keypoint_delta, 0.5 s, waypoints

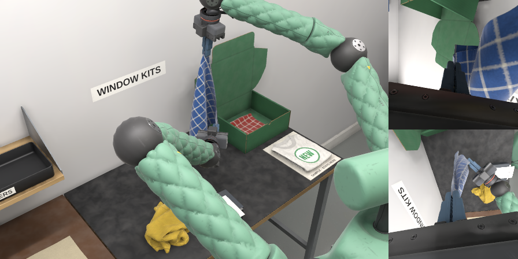R 33 672 1367, -8 99 10, 63 13 -76, 2. L 68 979 1343, 18 14 97, -98 0 18, 2. Base. Camera 1223, -1 59 81, 100 2 0

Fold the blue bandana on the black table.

R500502500497499503503501497 L476481492513518496503518496 B500500500
